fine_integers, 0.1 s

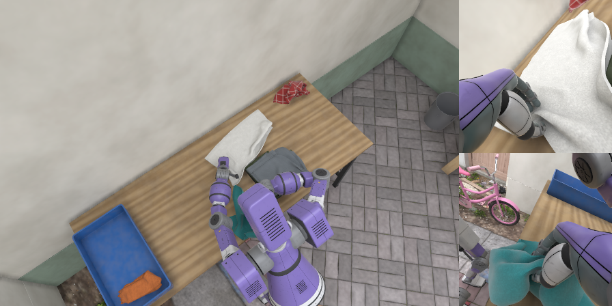R 287 -67 96, -21 0 -98, 7 100 -2, 3, tips 6 37 123, 21 53 124, 4 58 125, -12 57 121. L 660 -136 18, 13 -9 -99, -81 57 -16, 27, tips 15 -28 124, 21 -70 126, 4 -70 125, -12 -70 121. Base. Camera -87 275 1983, 37 -22 -90, -59 -80 -5
28658,-6687,9600,-1101,-29291,131,296,580,3749,12293,2149,5339,12423,439,5752,12462,-1240,5682,12108,65958,-13561,1781,-14134,27130,-2159,2706,1462,-2775,12365,2111,-7000,12563,398,-6963,12540,-1229,-7026,12144,0,0,0

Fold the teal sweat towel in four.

28811,-6732,9545,-1113,-29279,151,0,2005,7584,10262,2001,3500,11449,467,4618,11907,-1147,5220,11923,65627,-13130,-138,-14239,27135,-2067,5158,2062,-275,12565,2107,-6946,12586,401,-6967,12540,-1227,-7031,12141,-6,17,0
